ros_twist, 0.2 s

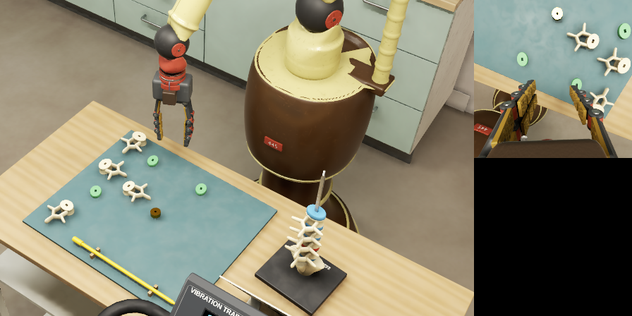R 470 -152 147, 6 5 -100, 45 -89 -2, 58. Base. Camera 1500 678 1417, -60 -37 -72, -57 82 5

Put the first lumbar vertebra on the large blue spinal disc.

twist: {linear: {x: -0.042, y: -0.214, z: -0.068}, angular: {x: -0.06, y: 0.08, z: -0.65}}
gripper: {position: 0.058}
cmd_vel: {linear: {x: 0.000, y: 0.000}, angular: {z: 0.00}}
